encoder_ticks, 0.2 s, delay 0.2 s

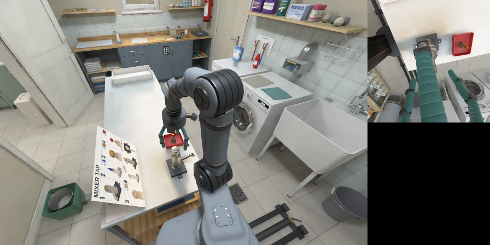R joints 14 -26 2 123 -17 65 -127, 465 16 1124, 1 1 -100, 86 51 1, 109. Torso joints 858. Base. Camera 17 140 1697, 68 -26 -69, -35 -94 0
2207,1756,2067,3443,1851,2786,603,109,858,0,0,2048

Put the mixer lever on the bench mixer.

done
